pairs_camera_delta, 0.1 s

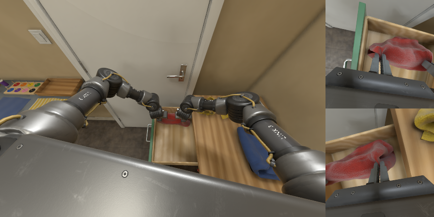R 156 65 844, 14 18 97, 99 0 -14, 5. L -10 61 847, 13 18 97, 99 0 -14, 7. Base. Head 12 56. Camera 1534, 0 -56 -83

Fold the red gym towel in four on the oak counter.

R: position x=+1 y=-27 z=-5 rotation rx=+4.0 ry=+0.0 rz=+0.0 grip=-5 | L: position x=+1 y=-27 z=-5 rotation rx=+4.0 ry=+0.0 rz=+0.0 grip=+1 | base forward=+0 left=+0 turn_left=+0.0 | head pan=+0.1 tilt=-0.2
